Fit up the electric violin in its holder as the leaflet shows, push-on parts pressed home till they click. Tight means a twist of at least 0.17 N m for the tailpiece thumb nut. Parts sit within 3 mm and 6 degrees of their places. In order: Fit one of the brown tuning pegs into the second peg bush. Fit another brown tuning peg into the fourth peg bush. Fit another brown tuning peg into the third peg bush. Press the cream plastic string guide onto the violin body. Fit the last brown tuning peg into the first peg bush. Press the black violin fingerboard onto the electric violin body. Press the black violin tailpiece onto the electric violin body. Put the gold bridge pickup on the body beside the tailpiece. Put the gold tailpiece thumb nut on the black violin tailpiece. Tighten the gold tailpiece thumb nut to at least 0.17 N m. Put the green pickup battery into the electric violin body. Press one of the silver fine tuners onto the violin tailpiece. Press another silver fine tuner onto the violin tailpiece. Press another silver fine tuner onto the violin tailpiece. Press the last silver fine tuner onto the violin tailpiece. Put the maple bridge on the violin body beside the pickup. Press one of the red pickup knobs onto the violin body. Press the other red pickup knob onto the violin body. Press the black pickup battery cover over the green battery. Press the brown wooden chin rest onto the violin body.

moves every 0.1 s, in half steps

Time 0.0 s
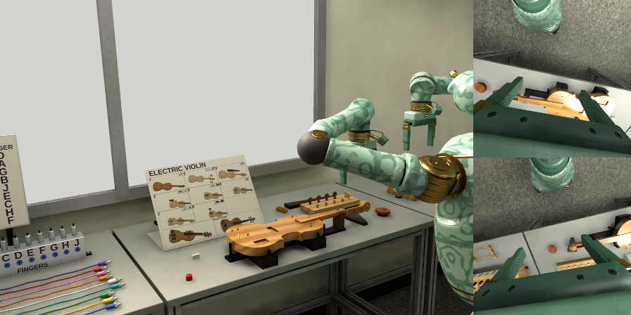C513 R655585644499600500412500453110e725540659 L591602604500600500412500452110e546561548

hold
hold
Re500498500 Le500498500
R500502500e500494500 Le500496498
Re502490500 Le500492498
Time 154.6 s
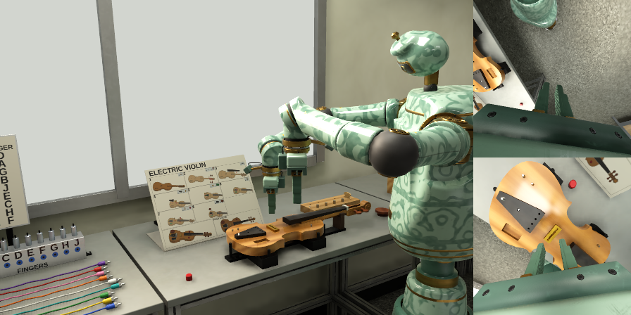C513 R522631621500600500517500599029e574562669 L531591525500600500489500401013e570547465

B509493524
B513491533
B516489540
B519488547
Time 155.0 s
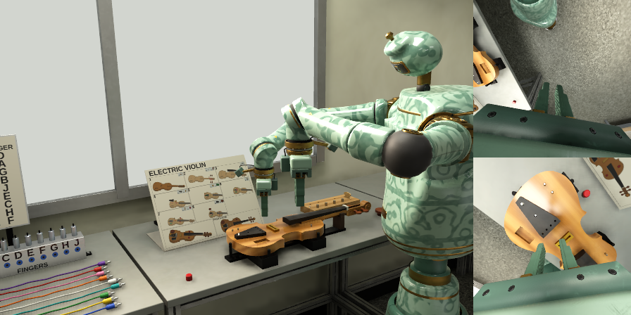C513 R514631613500600500507500600029e561562666 L532591519500600500498500400013e577547463

B522486553
B524485558
B525484561
B526483564
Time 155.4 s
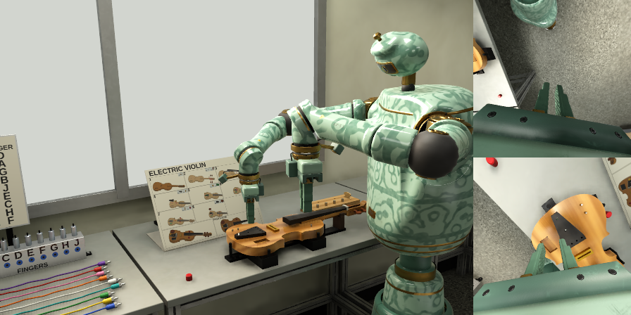C513 R501631598500600500490500600029e539562658 L535591508500600500515500401013e588547460

B526483564
B527484564
B526484563
B524484560
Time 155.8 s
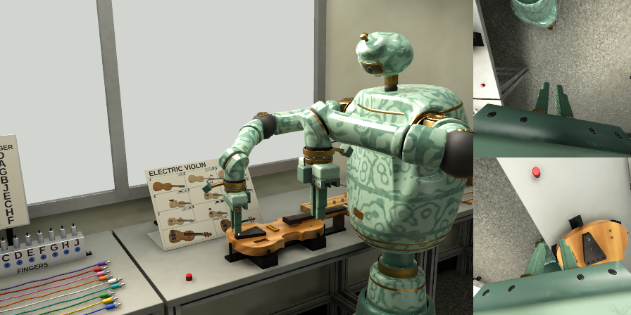C513 R490631578500600500472500596029e516562644 L540591496500600500533500406013e602547459

B523485556
B521487550
B518489544
B515490537
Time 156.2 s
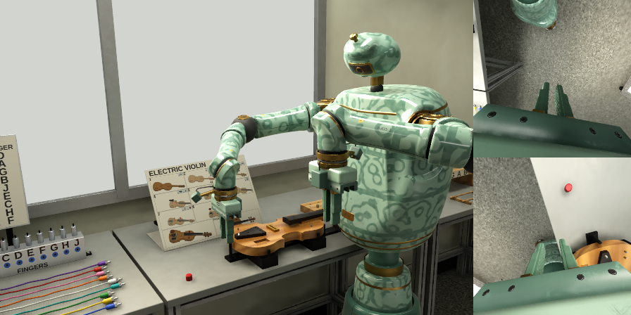C513 R484631561500600500457500591029e500562630 L546591487500600500547500412013e613547461

B512492528
B508495519
B504497511
hold
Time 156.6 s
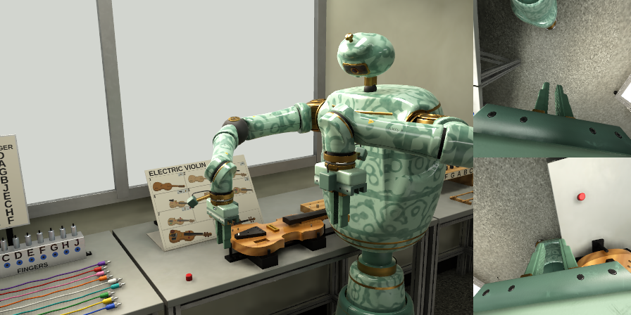C513 R482631554500600500452500588029e493562624 L549591484500600500553500415013e617547462

hold
hold
hold
hold
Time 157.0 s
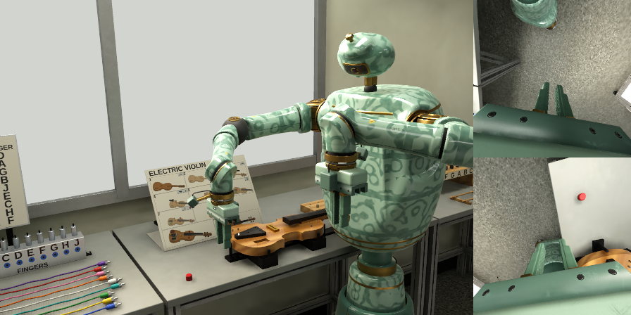C513 R482631554500600500452500588029e493562624 L549591484500600500553500415013e617547462

hold
R502478516500500500517
R501458536
R498454570
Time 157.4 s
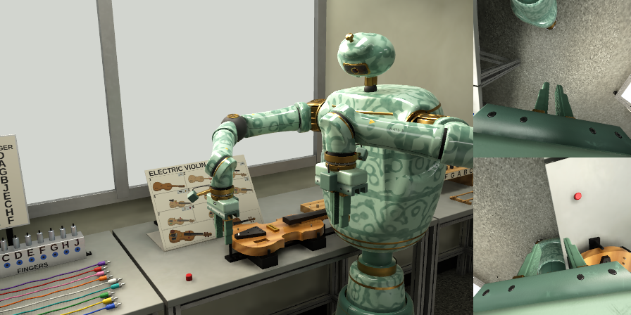C513 R482627557499600500452500588046e492559628 L549591484500600500553500415013e617547462

R498460601
R500464619498500498500
R501466623
R501468625
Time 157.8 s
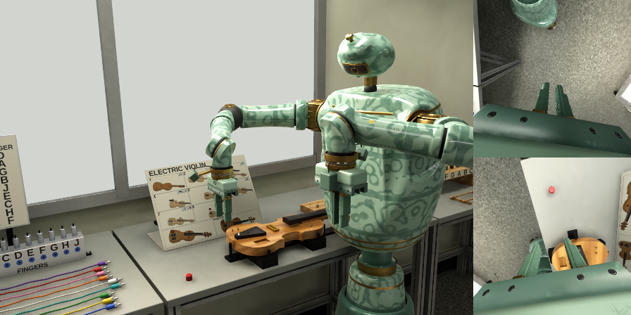C513 R482619581499600498452501588046e490553652 L549591484500600500553500415013e617547462

R501468625
R501468625500500498500
R501468627
R501468627
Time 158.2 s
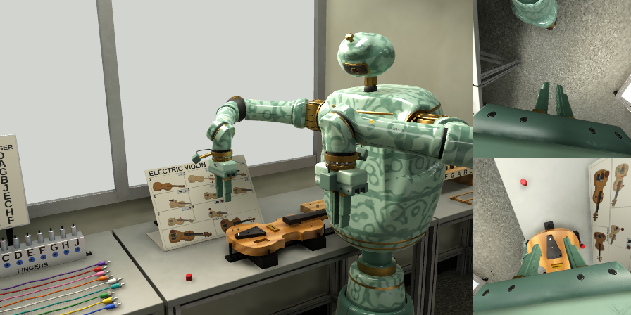C513 R482613607500600498452502588046e496550679 L549591484500600500553500415013e617547462

R499468625501500496500
R499466625
R501466625
R501468623500500498500
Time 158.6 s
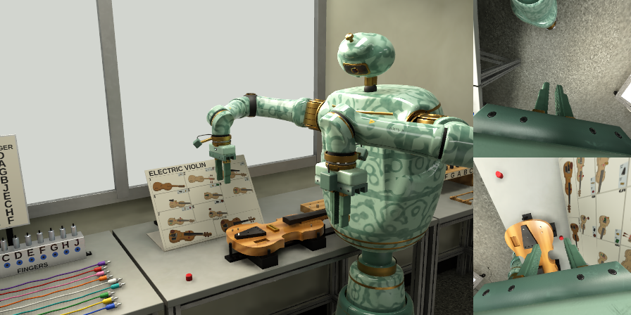C513 R481605634501600497452503588046e511550701 L549591484500600500553500415013e617547462

R499468625
R499468625
R499468627
R499468625500500498500
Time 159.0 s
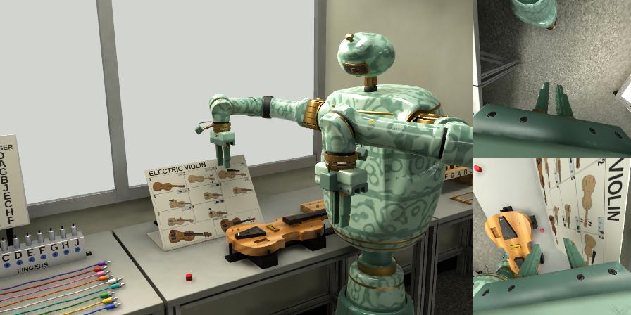C513 R481599660501600496452504588046e529555715 L549591484500600500553500415013e617547462

R499468625
R499468625e556518522
R499468625
R497470625500500498500
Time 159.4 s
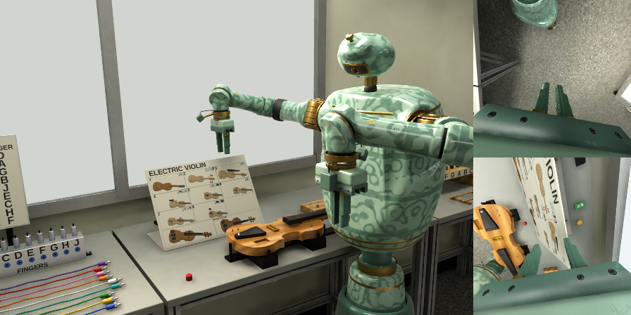C513 R481592686502600495452505588046e542558720 L549591484500600500553500415013e617547462

R495474622e535472511 Le498500500
R491486608
R485496591
R481506566
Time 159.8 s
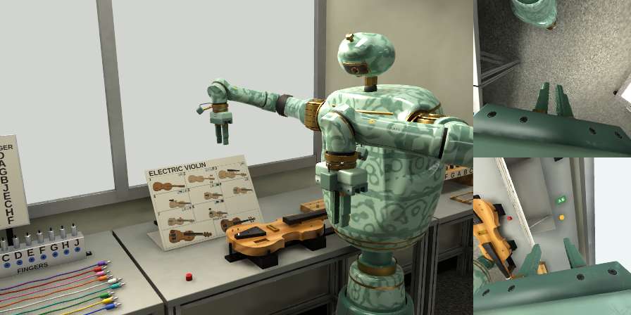C513 R479589709503600494452506587046e546554722 L549591484500600500553500415013e617547462

R482510544
R487508524
R494504513
hold
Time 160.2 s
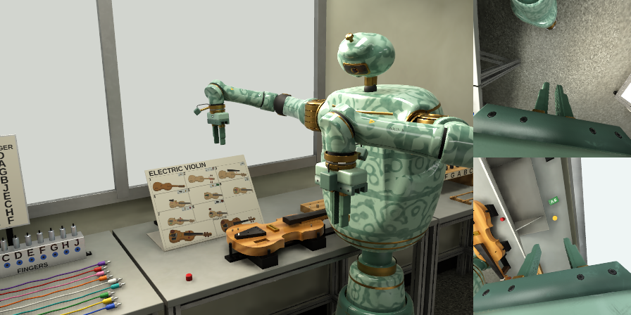C513 R476591715503600495452506587046e545553722 L549591484500600500553500415013e617547462

R500500502
hold
hold
hold
R502524500
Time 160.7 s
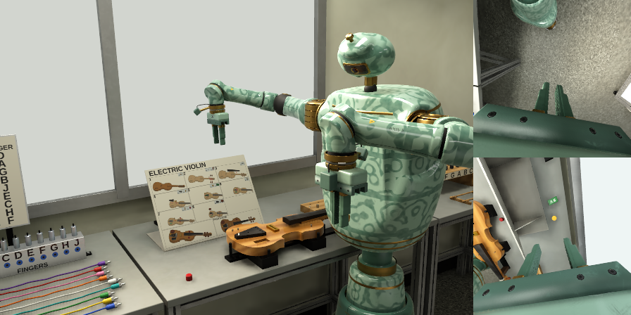C513 R476591715502600495452505588046e545553722 L549591484500600500553500415013e617547462

R502550498
R502572500e510522503
R502586500e510524503
R502596500e508524503
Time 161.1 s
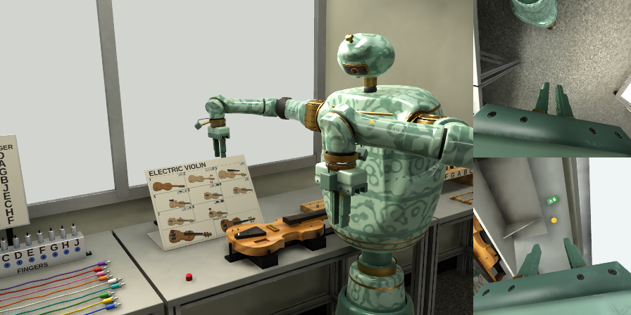C513 R476608715503600496452505588046e546557722 L549591484500600500553500415013e617547462

R502600500e504522501 Le500500502
R502600500e500520498
R502600500e492514497
R504600501e491518495
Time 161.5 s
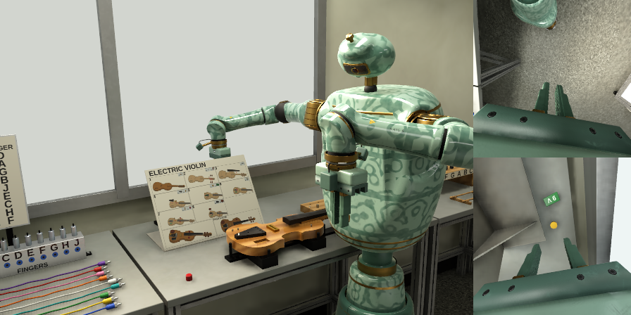C513 R476630715503600496452506588046e546561722 L549591484500600500553500415013e617548462

R502594502498500500500
R502580500496500499500
R502568500494500499500
R500556500494500499500e467488489
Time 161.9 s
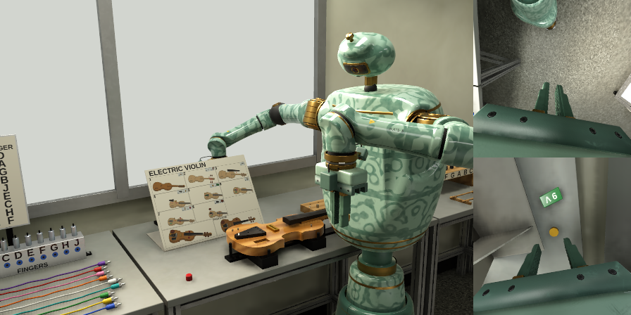C513 R476647715505600492452509587046e541562720 L549591484500600500553500415013e617547462

R502546500e469484490
R502536500498500500500
R500526500
R500514500
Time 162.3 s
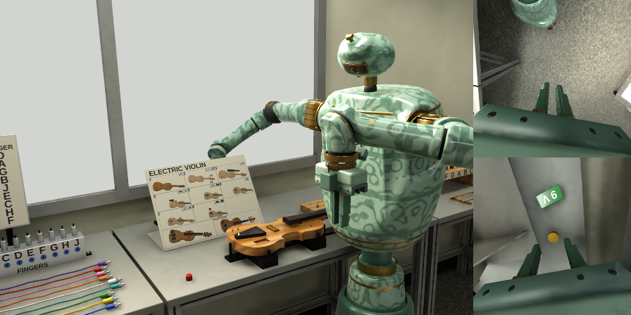C513 R477654715505599491452511587046e534560717 L549591484500600500553500415013e617548462

R502506500
hold
hold
R500500500
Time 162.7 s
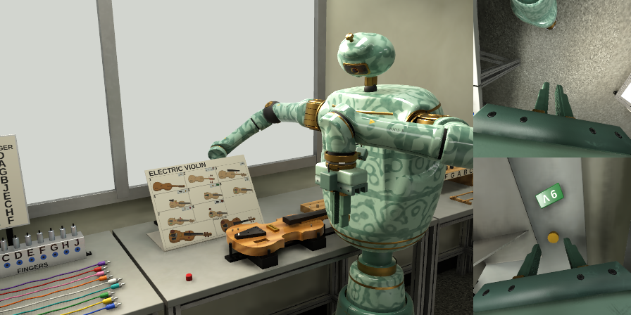C513 R477655715505599491452510587046e534560717 L549591484500600500553500415013e617548462

hold
hold
hold
R498514500500502500500
R498528500500504502500
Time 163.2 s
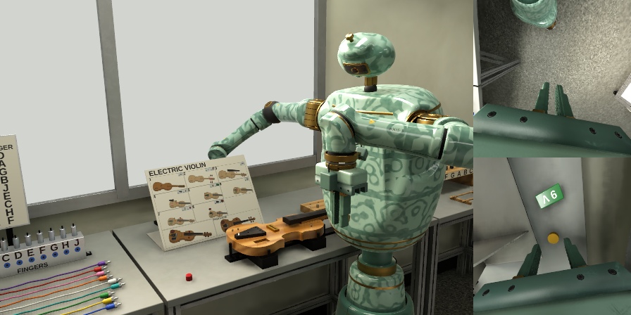C513 R476656715505599491453511587046e533560717 L549591484500600500553500415013e617548462

R498536500
R500538500
R500530500
R500520500
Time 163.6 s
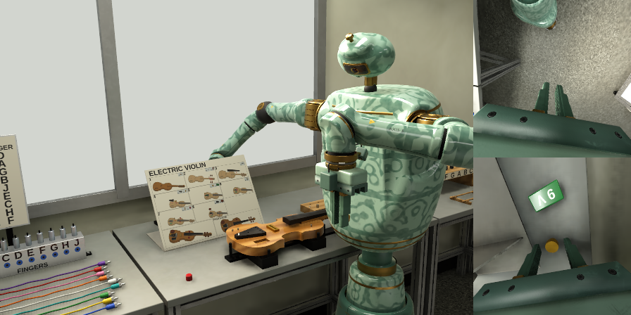C513 R476664715504599491454510588046e526560713 L549591484500600500553500415013e617548462

R500510500
hold
hold
R502500500500502500460
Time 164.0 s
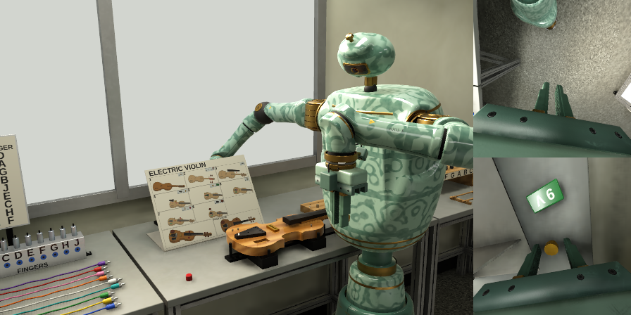C513 R476665715504599491454510588046e525560712 L549591484500600500553500415013e617548462

R502500500500502500460
R500500500500500500466
hold
hold
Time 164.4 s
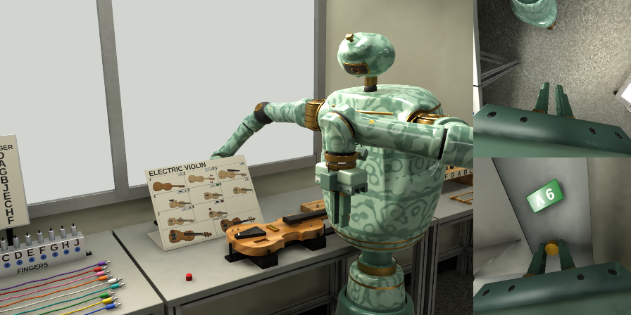C513 R476665715504599491454510588023e525560712 L549591484500600500553500415013e617548462

hold
R502488500
R502476498
R500466498
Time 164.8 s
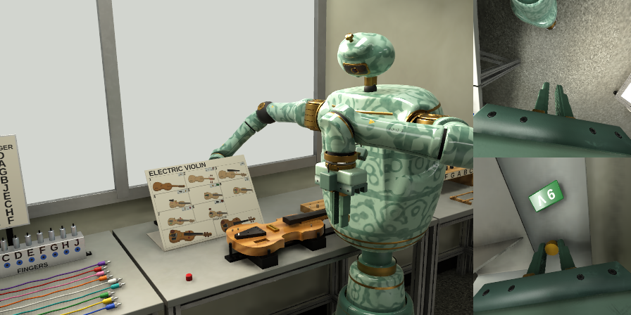C513 R476662715504599491454510588023e527560714 L549591484500600500553500415013e617548462

R500458498
R500442500e539494522
R500428500504500501500e542486520 Le500496498
R500424502506500503500e540486520 Le500498498
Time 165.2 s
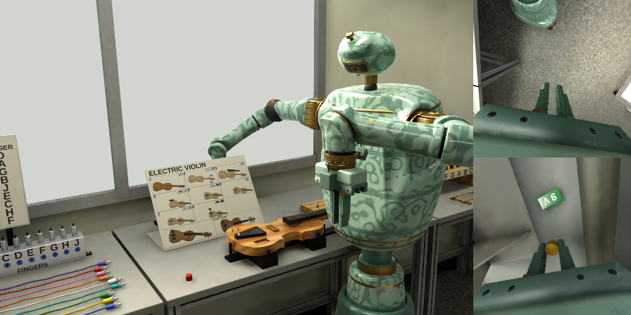C513 R476649715503600492454508588023e536558718 L549591484500600500553500415013e617547462

R500426502506500503500
R498416500504500501500
R498404500
R500398500
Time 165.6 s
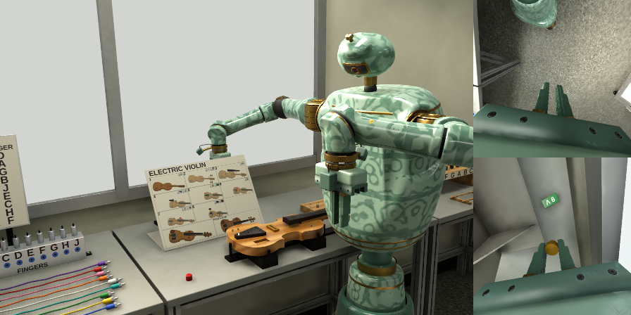C513 R476630715501600495454505589023e544556721 L549591484500600500553500415013e617547462

R500396498
R498394498e510492503
R498394498
R500396498
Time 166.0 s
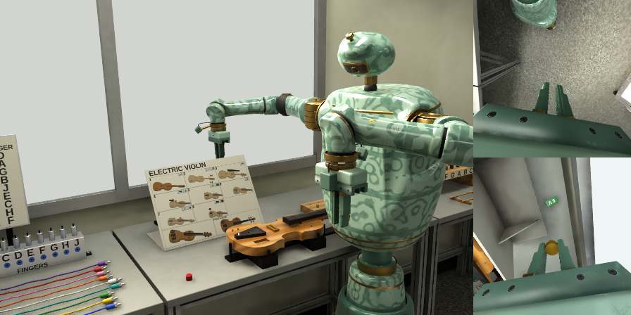C513 R476607715501600495454505589023e547553722 L549591484500600500553500415013e617547462

R500404498
R498418498
R498438498
R500466498
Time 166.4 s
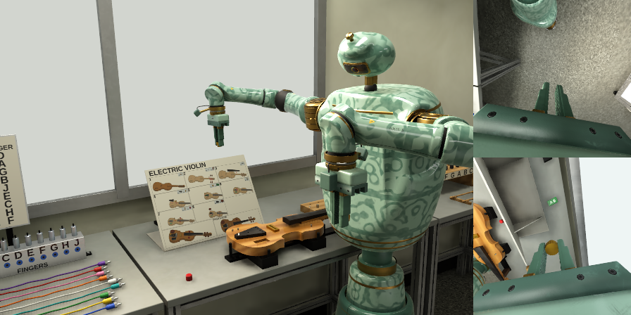C513 R476591715502600495454505589023e546549722 L549591484500600500553500415013e617547462

R500488498
hold
hold
R513494476
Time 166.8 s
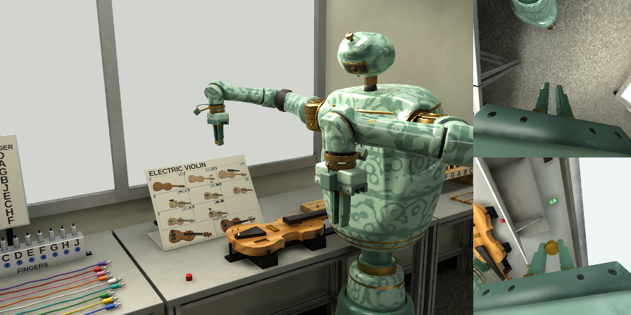C513 R476591715502600495454506589023e546549722 L549591484500600500553500415013e617547462

R526488447500498500500e516506504
R530490417500488500500e512510504
R527500395500476500500
R520508382500466498500
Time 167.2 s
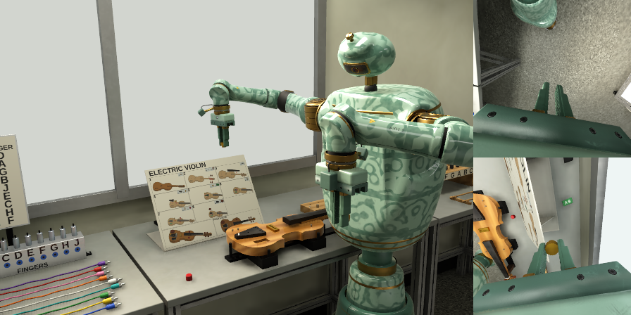C513 R482590696502600496444504583023e548550722 L549591484500600500553500415013e617547462

R517514377500460498500
R515516375498456498500
R518516373498452498500
R518516373498448498500
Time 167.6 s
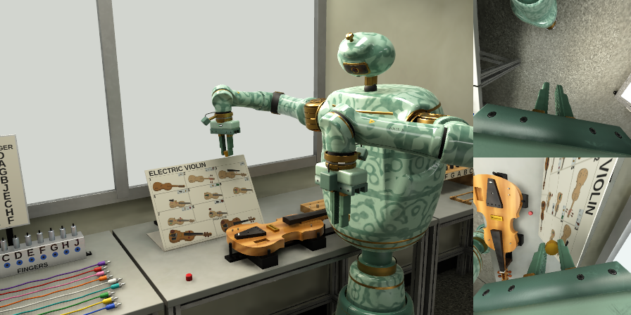C513 R485593670504600499420504560023e538551719 L549591484500600500553500415013e617547462

R515516375498446498500
R515518375498444498500
R517522377498444498500
R516534381498444498500
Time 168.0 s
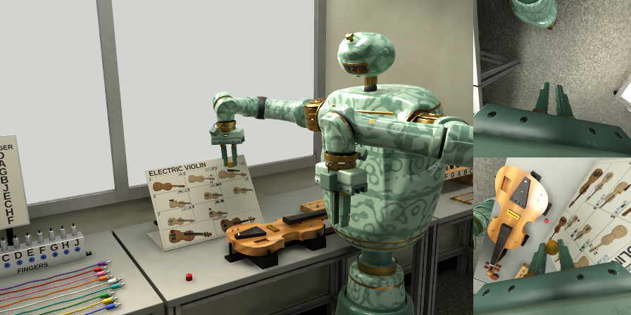C513 R488598644506600501403505523023e520554709 L549591484500600500553500415013e617547462

R516548387499444496500e421520428
R514568397499446496500
R513582407498448498500
R512592415496450497500
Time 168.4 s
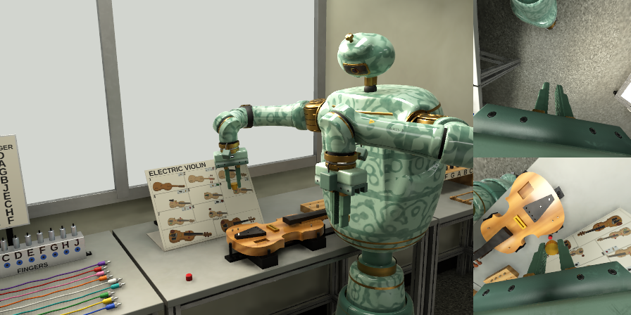C513 R491613623508600504402508484023e505560693 L549591484500600500553500415013e617547462

R511592421497454495500
R510590427497460495500
R507584434496466497500
R505572450498474500500
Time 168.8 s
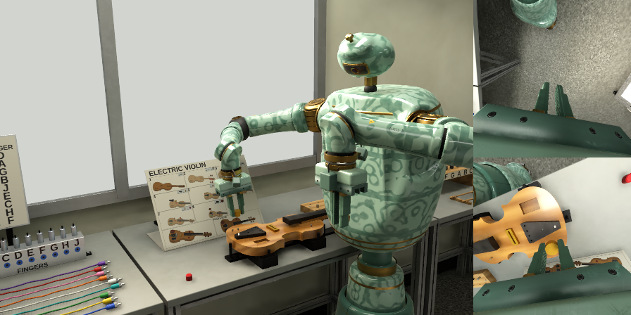C513 R492631608509599505410511458023e497569678 L549591484500600500553500415013e617547462

R505560466498482500500
R504544482
R501528494
R500514500
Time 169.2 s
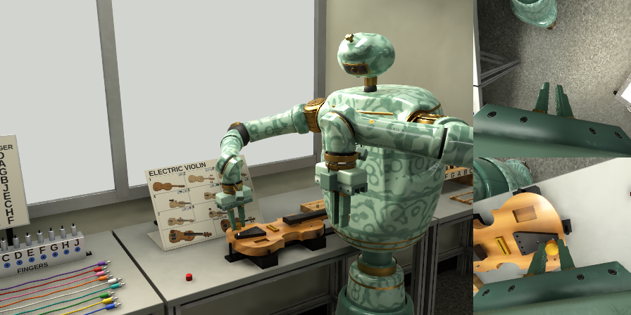C513 R492640605509599505412511453023e497574673 L549591484500600500553500415013e617547462

R502508502
hold
hold
R500498500
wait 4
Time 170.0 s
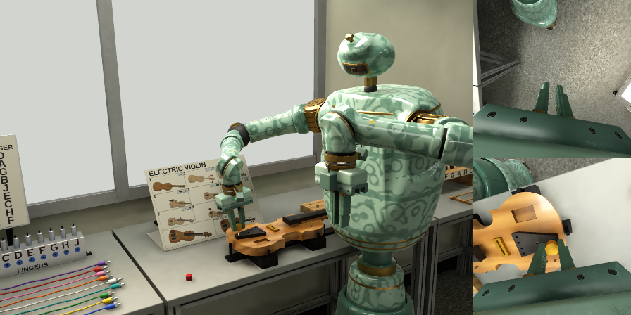C513 R493640605509599505412511453023e497575673 L549591484500600500553500415013e617547462

R502502500497500510500
R502506500492500517500
R502506500492500515500
R502504500495500509500
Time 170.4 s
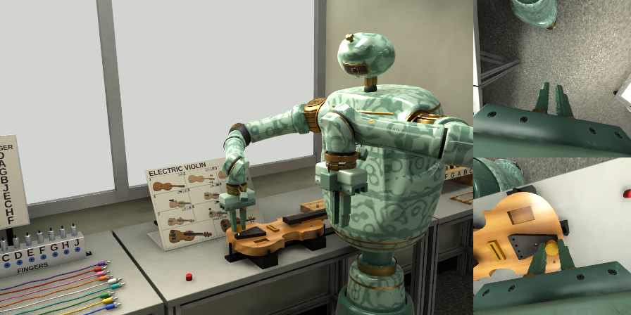C513 R493641605500600501412500453023e498575675 L549591484500600500553500415013e617547462

R500506500
R500508500500500502500
R500506500
R500504500500508500500
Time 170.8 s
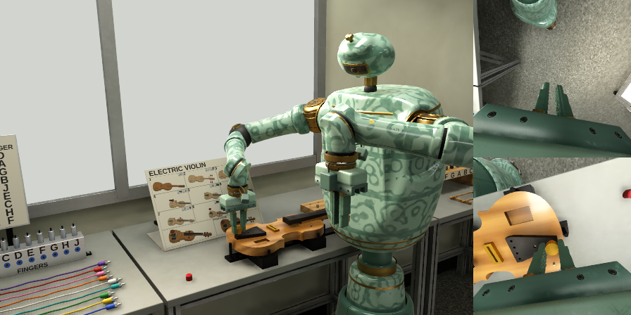C513 R493643605498600500412499453023e498576676 L549591484500600500553500415013e617547462

R502502500500544500500
R502500500500584500500
R502500500500606500500
R500498500502610502500
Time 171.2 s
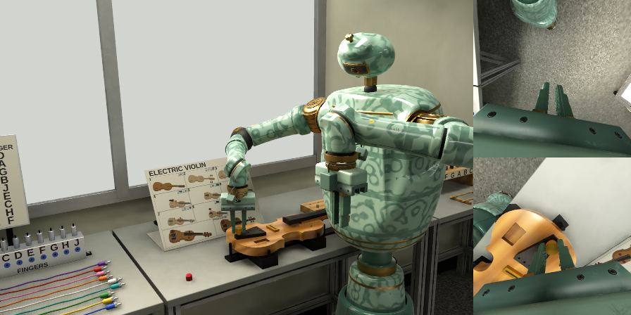C513 R493643605499600501401499514023e500579676 L549591484500600500553500415013e617547462

R500498500502608500500
R500498500502608500500
R500498500502608502500
R500498500502610502500
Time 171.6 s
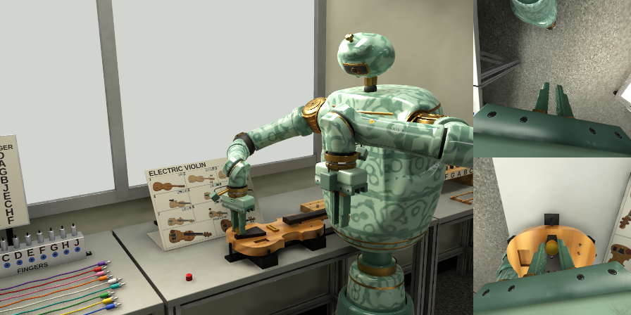C513 R493643605500600501433499574023e502584676 L549591484500600500553500415013e617547462

R500498500502610502500e506516499
R500498500502608502500e502506498
R500498500502608500500e502504498
R500498500502608500500e500502498
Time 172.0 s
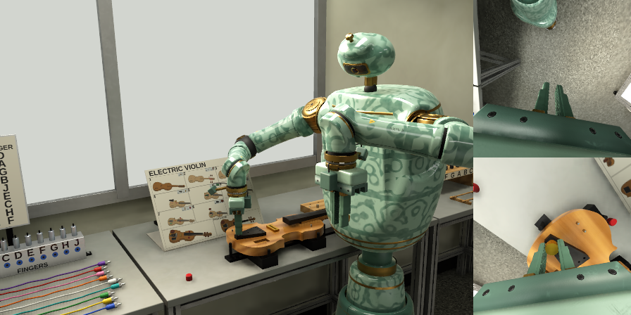C513 R493643605501600500518500598023e503587676 L549591484500600500553500415013e617547462

R500498500502608500500e498498498
R500498500502608500500
R500498502502610500500e500500498
R500498500502610500500
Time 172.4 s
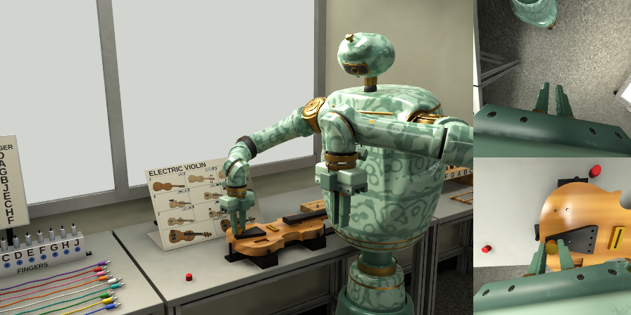C513 R493643604501600499584500555023e504588677 L549591484500600500553500415013e617547462

R500498500502608498500e500502498
R502498500502608498500
R502498500502608498500
R502498500502604498500
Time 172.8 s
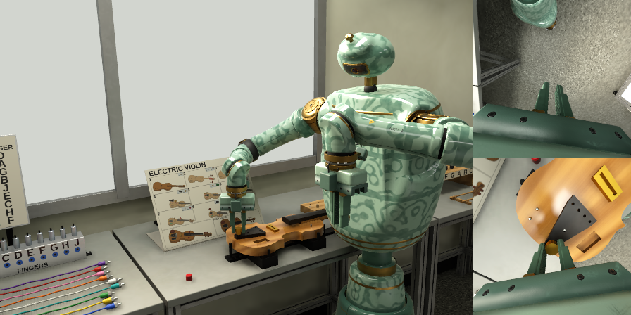C513 R493643604500600498597499477023e505591677 L549591484500600500553500415013e617547462

R502498500500580498500
R502498500500550498512
R502498500500524500500
R502498500500508500500
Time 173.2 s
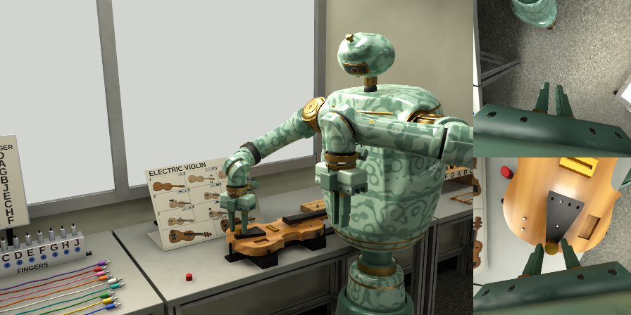C513 R493643604500600498585499447035e507594676 L549591484500600500553500415013e617547462

hold
R500500500500492498500
R500500500500454500500
R502500500500416500500
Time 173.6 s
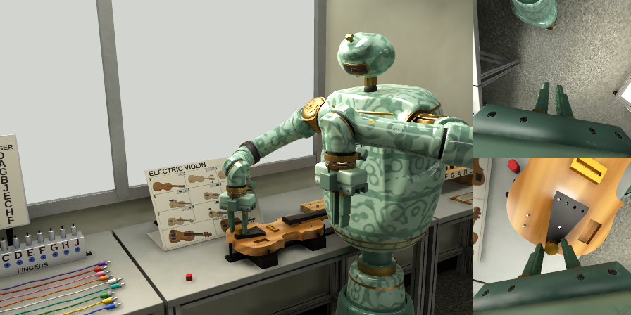C513 R493643604500600499595499467035e506593676 L549591484500600500553500415013e617547462

R502500502500398500500
R500500502500394500500
R500500500500394502500
R502500500500394502500
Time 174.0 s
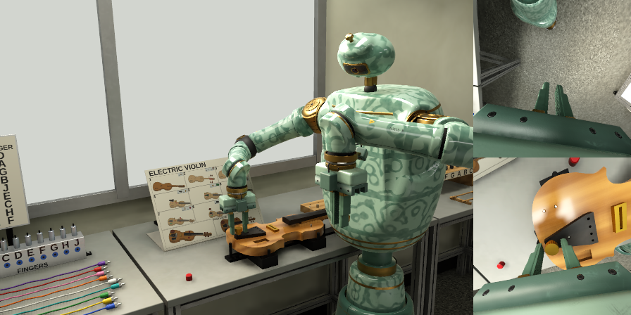C513 R493644604500600500590500544035e503587676 L549591484500600500553500415013e617547462

R502498502500394500500
R500498502500394500500
R500498500500394500500
R500498500500394500500
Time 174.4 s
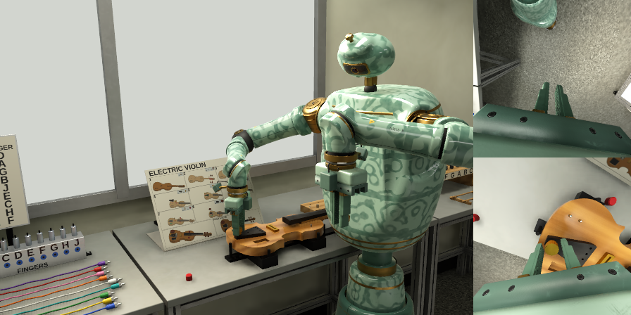C513 R493643605500600500532500595035e501582676 L549591484500600500553500415013e617547462

R500498500498394500500
R500500500498394498500
R502500500500394498500
R500498500500394500500
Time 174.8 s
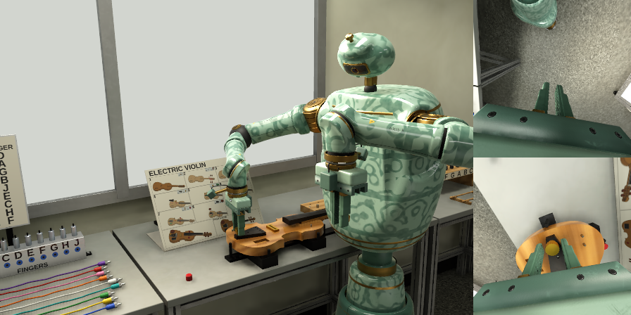C513 R493644605500600500464500593035e499577676 L549591484500600500553500415013e617547462

R500498500498394500500
R502498502498396500500
R502500502500394500500
R500500500500394500500
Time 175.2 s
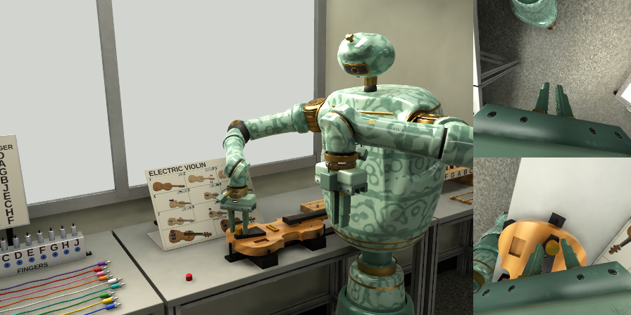C513 R493644605500600500405500531035e497572675 L549591484500600500553500415013e617547462

R500498500500394500500
R500498500500394498500
R500498500500394498500
R500498500498394500500
